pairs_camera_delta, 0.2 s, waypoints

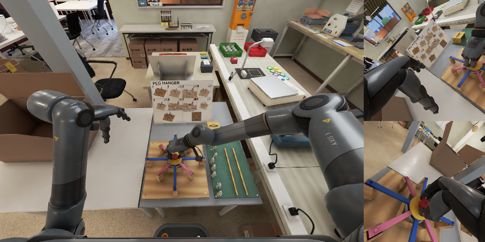R -34 182 691, -6 66 75, -99 -12 3, 22, tips 13 27 123, 25 64 124, 6 67 124, -14 43 56. L -254 28 531, -1 67 74, -33 70 -63, 96, tips 17 13 122, 29 -106 123, 6 -107 125, -18 -107 121. Base. Head 0 49. Camera 759, 0 -66 -75

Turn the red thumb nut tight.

R: position x=-2 y=+2 z=-1 rotation rx=+0.0 ry=+3.6 rz=+4.1 grip=-19 thumb thumb_x=+14 thumb_y=+37 thumb_z=-17 index index_x=-2 index_y=-18 index_z=-7 middle middle_x=+0 middle_y=-19 middle_z=-8 ring ring_x=+0 ring_y=+0 ring_z=+0 | L: position x=+1 y=+1 z=+0 rotation rx=+0.3 ry=-0.1 rz=+0.2 | base forward=+0 left=+0 turn_left=+0.0 | head pan=+0.0 tilt=-0.5
